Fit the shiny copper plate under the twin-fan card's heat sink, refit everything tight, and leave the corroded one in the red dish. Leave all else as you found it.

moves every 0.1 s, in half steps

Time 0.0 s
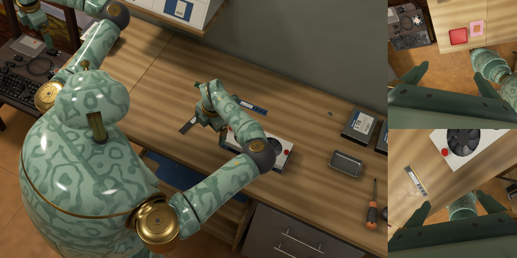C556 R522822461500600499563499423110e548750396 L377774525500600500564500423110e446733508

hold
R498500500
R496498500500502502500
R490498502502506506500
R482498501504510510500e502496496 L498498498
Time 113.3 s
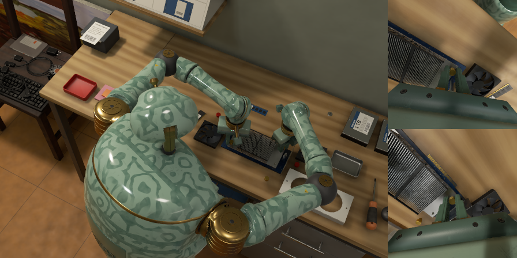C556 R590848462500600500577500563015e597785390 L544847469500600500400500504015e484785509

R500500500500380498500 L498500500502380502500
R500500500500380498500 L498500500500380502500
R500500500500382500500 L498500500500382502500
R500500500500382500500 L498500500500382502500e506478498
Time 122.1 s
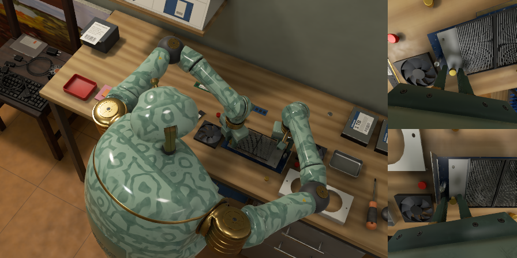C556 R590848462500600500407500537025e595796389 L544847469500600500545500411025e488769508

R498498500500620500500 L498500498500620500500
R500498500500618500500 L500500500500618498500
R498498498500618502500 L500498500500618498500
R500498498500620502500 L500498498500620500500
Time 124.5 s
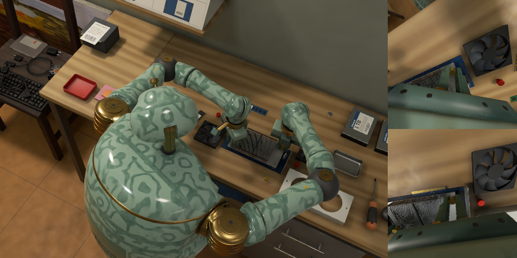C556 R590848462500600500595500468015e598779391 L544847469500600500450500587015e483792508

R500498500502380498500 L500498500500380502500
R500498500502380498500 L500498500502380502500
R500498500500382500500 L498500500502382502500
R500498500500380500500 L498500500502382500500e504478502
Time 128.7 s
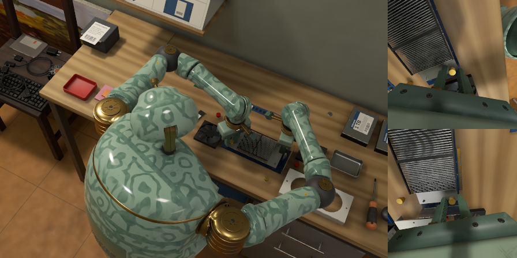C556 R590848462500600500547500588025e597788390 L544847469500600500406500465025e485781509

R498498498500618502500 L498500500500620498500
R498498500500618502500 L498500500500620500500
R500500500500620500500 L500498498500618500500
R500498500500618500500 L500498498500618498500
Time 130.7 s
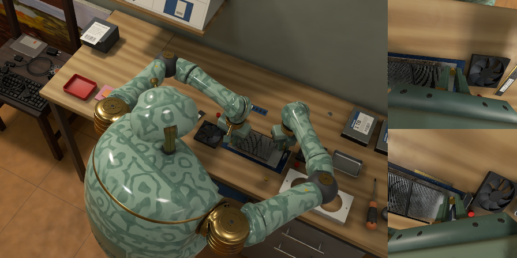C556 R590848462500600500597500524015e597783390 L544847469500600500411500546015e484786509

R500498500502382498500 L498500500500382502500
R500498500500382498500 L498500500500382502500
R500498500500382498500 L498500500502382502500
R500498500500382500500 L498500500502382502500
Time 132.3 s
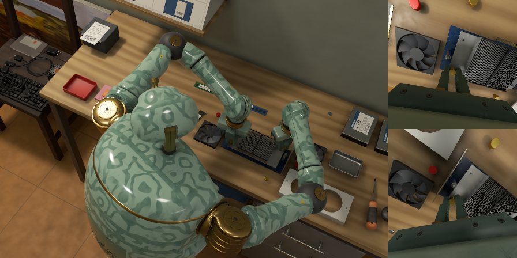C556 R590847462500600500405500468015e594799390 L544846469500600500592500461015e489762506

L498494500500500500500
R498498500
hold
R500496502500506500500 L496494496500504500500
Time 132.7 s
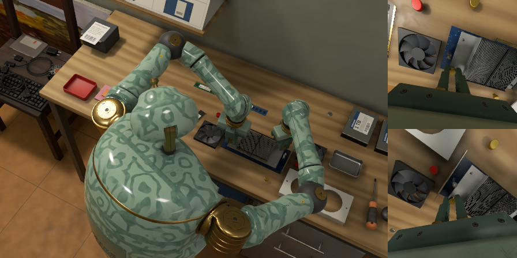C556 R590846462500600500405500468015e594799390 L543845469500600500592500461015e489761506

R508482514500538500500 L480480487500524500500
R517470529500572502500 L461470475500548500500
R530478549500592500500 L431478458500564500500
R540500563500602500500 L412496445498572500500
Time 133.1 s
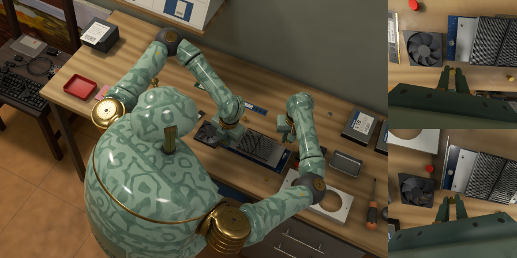C556 R594842468499600499401499515015e592793396 L535841463500600500575500434015e485759508

R530530551502602498500 L428530455498572500500e490538514
R517554527502594498500 L455556470500566500500e502560508
R508554510502566498500 L479556483500546502500
R502538502502534500500 L492540494500524500500
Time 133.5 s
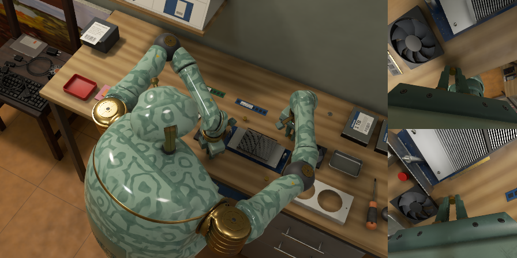C556 R599851476500600500431500572015e585793404 L525850456500600500538500407015e485768510

R498520500500514500500 L498522498
hold
hold
hold
L500500500500500500500
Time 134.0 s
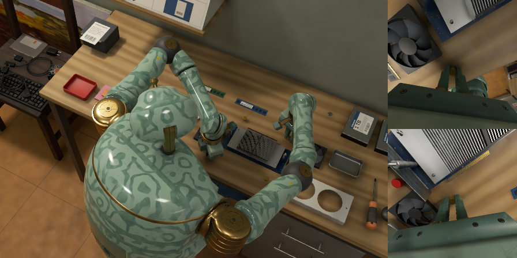C556 R599853476500600500436500577015e584794405 L524852456500600500534500406015e485770510

hold
hold
hold
L500500500500500500500
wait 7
R498502498500498500510 L500500500500500500533
hold
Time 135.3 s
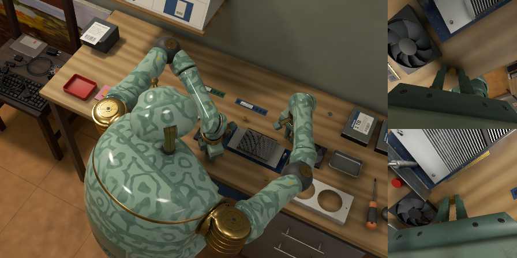C556 R599854476500600500435500576025e585794405 L524852456500600500534500406044e485770510

hold
hold
R500496500502502500500 L498496498500502500500
R500476500500516500500 L498480500500512500500
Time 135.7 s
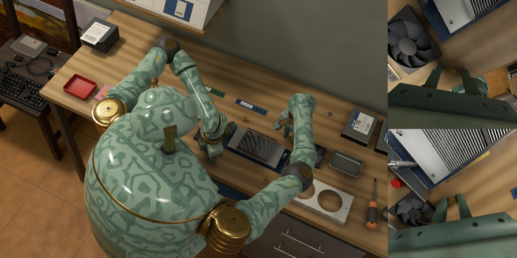C556 R599853476500600500437500578025e585794404 L524852456500600500532500405048e485770510

R498452498500534500500 L500462506500524500500
R486438494500554500500 L503450526500538500500
R468438489500568500500 L506448548500548500500
R441460480500574500500 L512452568500552500500
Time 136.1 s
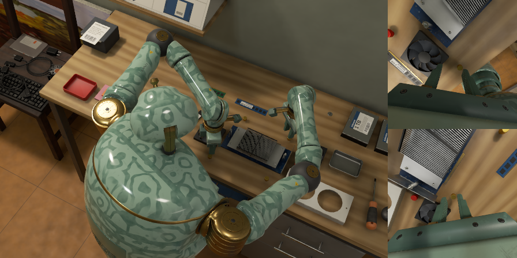C556 R594841474500600501475499597025e589789402 L525841464500600500503500400048e479765512

R411486471500578502500 L513458581500552500500
R397502466498580502500 L513462585500554500500
R397506464498576502500 L511466582500552500500
R413506469498564502500 L510472568500542500500
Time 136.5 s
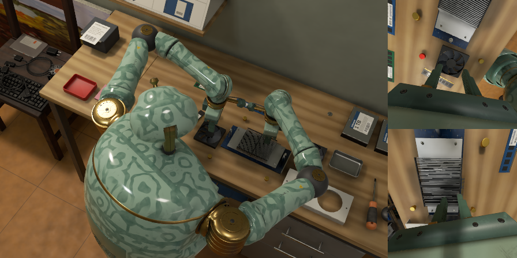C556 R573841467501600501531499595025e593787397 L527833482500600499465499406048e467764517

R433504478498548502500 L508478548502532500500
R460504487500528502500 L505488526502518500500
hold
R498500498 L500498500
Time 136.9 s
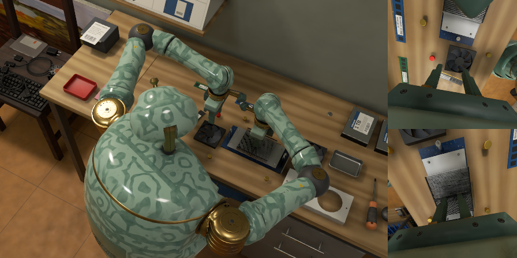C556 R567842465500600501548499588025e593785397 L528831487500600500455500411048e464764517

hold
R498498500498500500540
R500498500500500500540
R500500500500500500540
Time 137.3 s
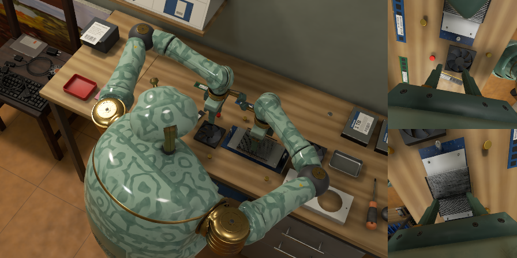C556 R567841465500600500548500588065e593785397 L528831487500600500455500411048e464764517

R500500498500500500540
R498498498500500500540
R498498500500500500511
R500500500
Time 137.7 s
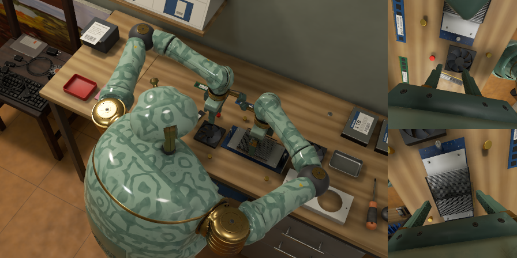C556 R567841465500600500548500588108e593785397 L528831487500600500455500411048e464764517

R498514500
R498528500
R498534500
R498530500
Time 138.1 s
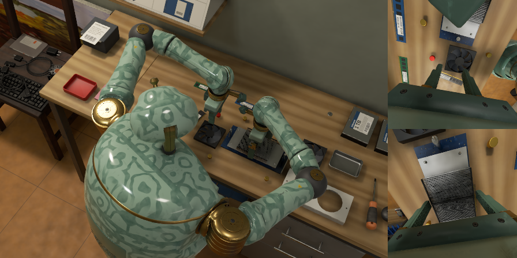C556 R566847465500600500547500588108e592788397 L528831487500600500455500411048e464764517

R498518500
hold
hold
hold
R500498500500502500477
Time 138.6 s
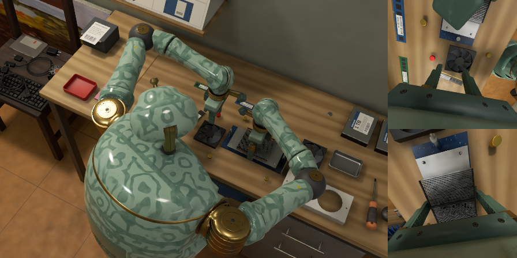C556 R566849465500600500548500588108e592790397 L528831487500600500455500411048e464764517

hold
hold
hold
R500494498
R500482498
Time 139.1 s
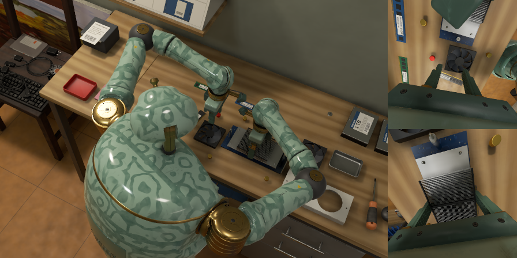C556 R566849465500600500548500588098e592790397 L528831487500600500455500411048e464764517

R498470500
R498468500
R498476498
R500484498
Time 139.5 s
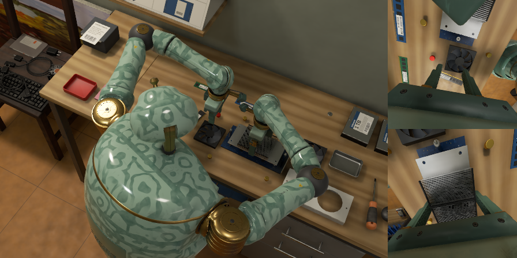C556 R566843465500600500548500588098e593786397 L528831487500600500455500411048e464764517

hold
hold
hold
R500470498 L520500489
R508446496 L543502475
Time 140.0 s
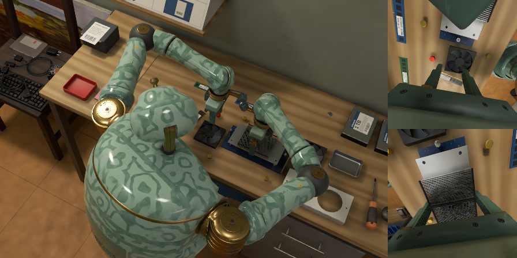C556 R566841465500600500548500588098e593785397 L530831486500600500455500411048e466764517

R536444487 L563502462
R567456476 L578502455
R587474469 L584502453500502498500
R597486465 L584504453
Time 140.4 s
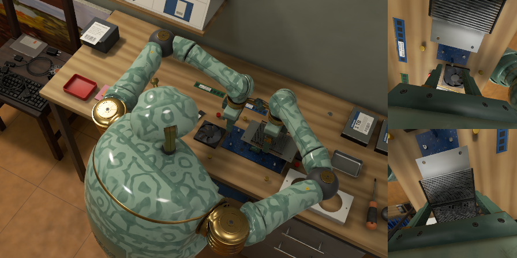C556 R580832461500600500548500588098e598779390 L546832478500600500454500411048e483764510

R601492464 L584504453
R603494464 L582506453
R603494466 L570528458
R597494467 L551550470
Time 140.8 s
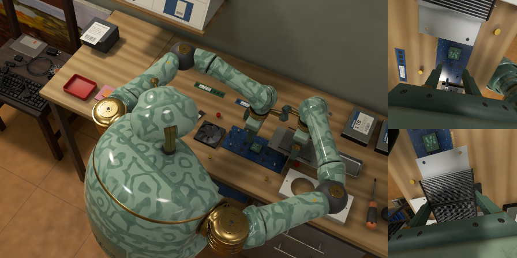C556 R602831453499600500548500588098e602780381 L563835468499600500454500411048e499768499

R579494473 L527554485
R559494478 L508548494
R530494489 L498528500
R508496496
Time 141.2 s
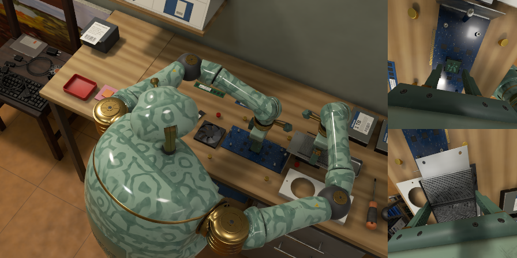C556 R616831449500600500548500588098e603780378 L567845467500600500454500411048e503775495

hold
hold
hold
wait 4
L500510498
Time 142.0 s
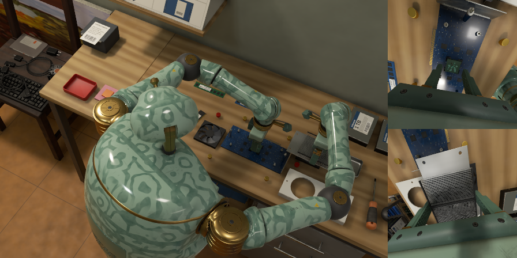C556 R616831449500600500548500588098e603780378 L567845467500600500454500411048e503775496

L500522498
R498496500 L500524498
L498520498
L498510498
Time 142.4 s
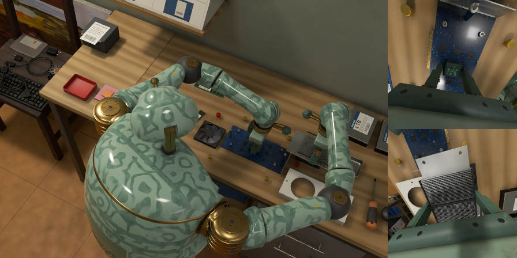C556 R616831449500600500548500588098e603780378 L567850467500600500454500411048e503778495

hold
hold
L498498500500500500480
hold
hold
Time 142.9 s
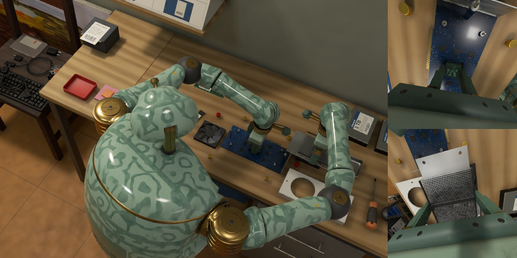C556 R616831449500600500548500588098e603780378 L567850466500600500454500411035e503779495

L500498498
L500494498
L498472500
L498444500500500500504
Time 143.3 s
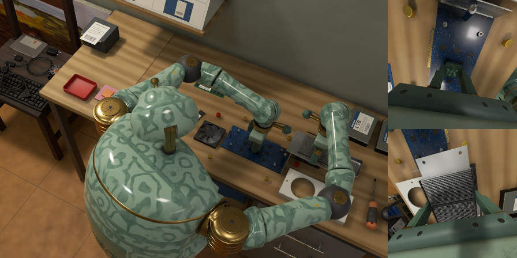C556 R616831449500600500548500588098e603780378 L567846467500600500454500411035e503777495

L496428502
L488426506
L457442523
L425466541
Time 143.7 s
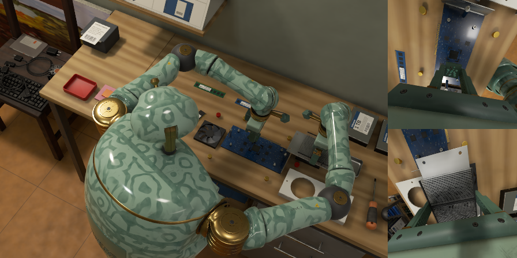C556 R616831449500600500548500588098e603780378 L561833470501600500454500411035e499768499

L406486555
L400498559
L394504560
L396504560
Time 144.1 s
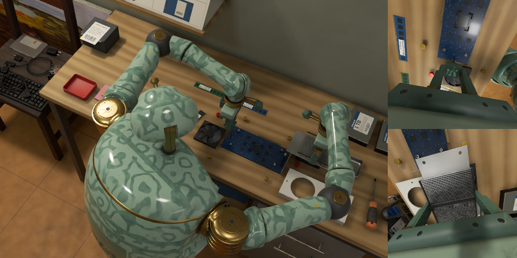C556 R616831449500600500548500588098e603780378 L539832482501600500454500411035e478766513

L396502560
L394502558
L394504558
L396504560
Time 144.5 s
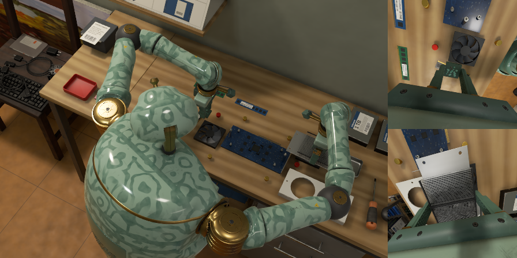C556 R616831449500600500548500588098e603780378 L516833495501600500454500411035e453767520

L396504560
L398502558
L396504558
L394504558
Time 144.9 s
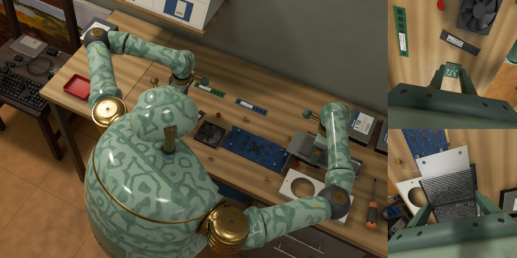C556 R616831449500600500548500588098e603780378 L494834507500600500454500411035e426770518

L390504554
L390504546
L389506540
L385506536500500500500
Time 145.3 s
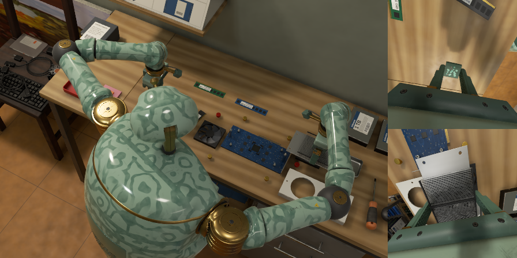C556 R616831449500600500548500588098e603780378 L470835516500600500454500411035e402774507

L383506532
L385506528e419516423
L383506528e431520422
L383506528e439520420
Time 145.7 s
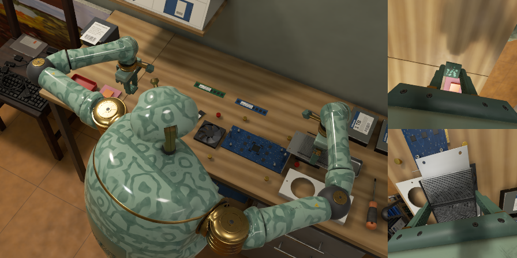C556 R616831449500600500548500588098e603780378 L445836522501600500454500411035e383777489

L381508528e449518422
L383508528e460516431
L383508528e466518433
L383506528502500502500e476518443
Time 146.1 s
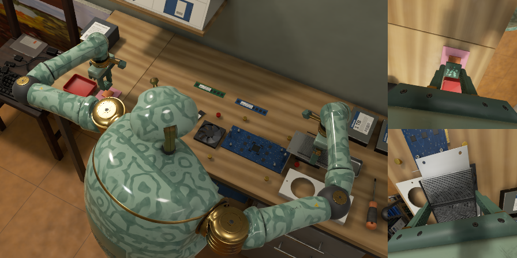C556 R616831449500600500548500588098e603780378 L419839527501600499454500411035e374781473

L383504528e484520453
L387504526e489516466
L405504523e493510476
L427504515e496508486
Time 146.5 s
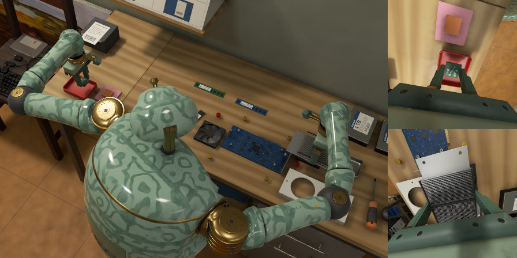C556 R616831449500600500548500588098e603780378 L397840532501600500454500411035e372785465

L458502509
hold
hold
L500498500
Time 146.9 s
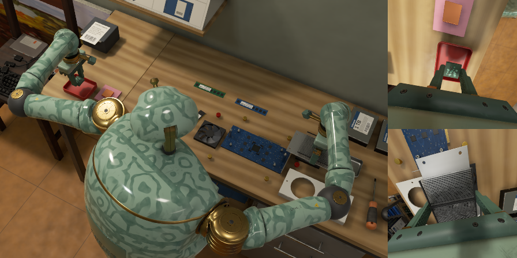C556 R616831449500600500548500588098e603780378 L394840532500600500454500411035e371785464

L500502500
L504520502
L506538502
L504546502e504522502
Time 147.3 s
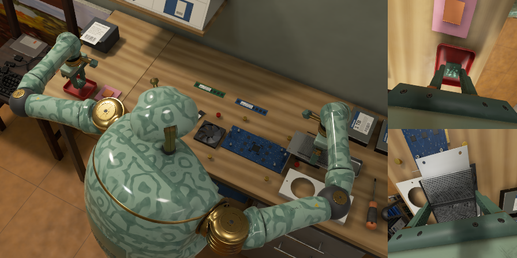C556 R616831449500600500548500588098e603780378 L395846533500600500454500411035e372787465

Re500500500 L500544500e504524498
L500534498e504520498
L500520498e502508500
hold
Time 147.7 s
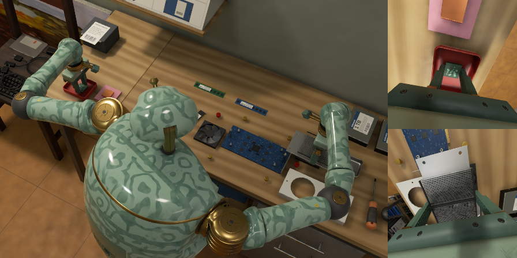C556 R616831449500600500548500588098e603780378 L395852533500600500454500411035e373790465

L498506500
hold
hold
L498500500
hold
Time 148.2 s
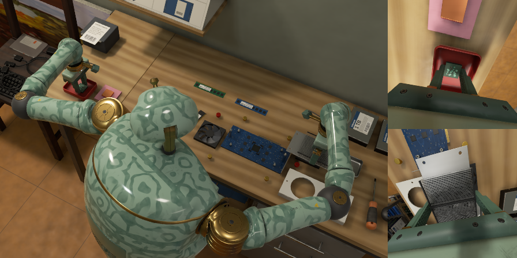C556 R616831449500600500548500588098e603780378 L395852533500600500454500411035e373790465

hold
hold
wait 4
L500500500500500500513
hold
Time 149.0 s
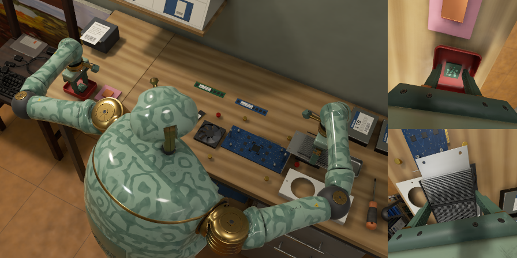C556 R616831449500600500548500588098e603780378 L395852533500600500454500411048e373790465

hold
L498498498
L500492498
L504474496
L516458495
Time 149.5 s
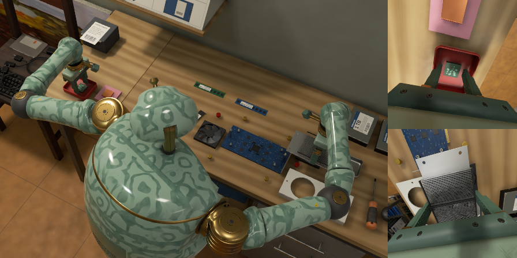C556 R616831449500600500548500588098e603780378 L395850533500600500454500411048e372789465

L547464484e498482504
L577478475e502484512
L591492471e507488524
L593502469e509490528
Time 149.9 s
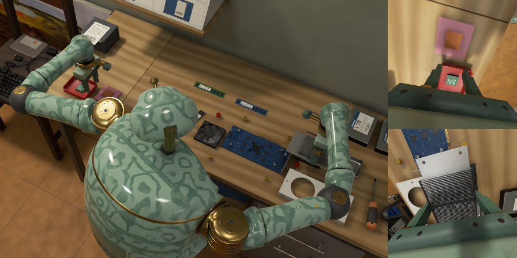C556 R616831449500600500548500588098e603780378 L410844529499600500454500411048e373785468

L581504473e511490530
L557502480e509492524
L528502489
hold
